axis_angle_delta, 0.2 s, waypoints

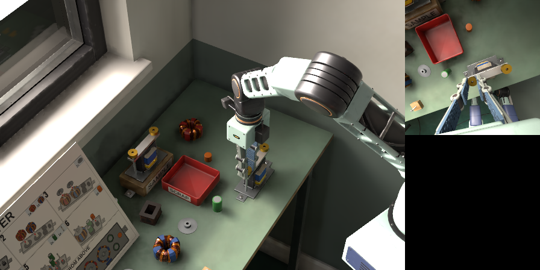R 445 146 862, 0 0 -100, 25 -97 0, 22. Camera -369 867 2120, 56 -40 -72, -61 -80 -3

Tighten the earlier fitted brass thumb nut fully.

position: 0.0 0.1 0.3; rotation: 0.00 0.00 1.00 27.5; gripper: 3.1
